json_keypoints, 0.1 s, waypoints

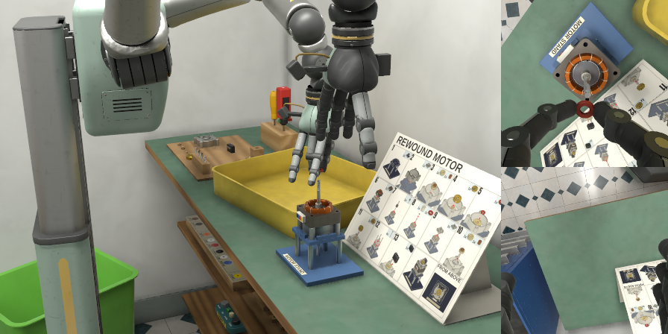R 362 -561 1228, 0 0 -100, 0 100 0, 126, tips 0 -75 145, 23 74 147, 0 74 147, -23 74 147. L 452 -139 1041, 0 0 -100, 69 73 0, 13, tips 0 16 145, 23 -86 142, 0 -14 147, -23 -88 141. Base. Camera 12 -1480 1528, 20 93 -32, 98 -22 -3
{"right": {"points": [362.4, -561.2, 1348.0, 362.1, -634.0, 1227.8, 362.1, -487.9, 1228.2], "thumb": [0.0, -75.3, 145.1], "index": [23.0, 73.6, 146.7], "middle": [0.0, 73.6, 146.7], "ring": [-23.0, 73.6, 146.7]}, "left": {"points": [451.8, -139.3, 1161.2, 462.9, -127.4, 1041.2, 440.6, -151.1, 1041.2], "thumb": [0.0, 16.3, 144.6], "index": [23.0, -85.9, 141.7], "middle": [0.0, -14.0, 146.6], "ring": [-23.0, -87.6, 140.9]}, "base": [0.0, 0.0, 0.000]}

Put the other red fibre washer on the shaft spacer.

{"right": {"points": [362.4, -560.8, 1348.0, 362.2, -633.7, 1227.9, 362.3, -487.6, 1228.1]}, "left": {"points": [453.5, -133.2, 1149.2, 458.5, -128.9, 1028.9, 444.7, -143.5, 1029.5], "thumb": [0.0, 10.9, 142.9], "index": [23.0, -85.8, 141.8], "middle": [0.0, -5.3, 143.6], "ring": [-23.0, -91.6, 138.0]}, "base": [0.3, -0.5, 0.000]}
